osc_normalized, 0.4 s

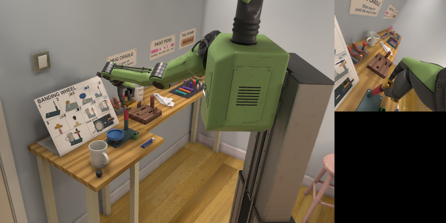R 391 -655 179, -4 3 -100, -65 -76 0, 12, tips 15 27 124, 15 64 125, 7 45 63, -11 43 56. Base. Camera 304 774 892, -8 -88 -47, -100 6 5

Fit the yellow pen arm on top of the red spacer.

[0.001, -0.002, -0.006, -0.007, -0.010, 0.011, 1.00, 0.000, 0.000, 0.000, 0.000, 0.000, 0.000, 0.000, 0.000, 0.000, 0.000, 0.000, 0.000, 0.000, 0.000, 0.000]
